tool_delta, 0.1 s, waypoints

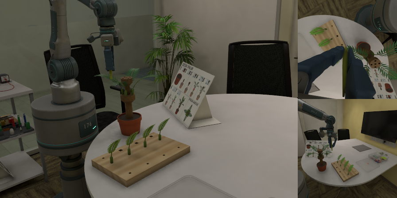R -179 277 1297, -1 100 -1, -3 1 100, 10. Base. Camera 652, -2 31 95, 100 5 0

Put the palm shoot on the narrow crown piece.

R482558470499499477490 B501500500
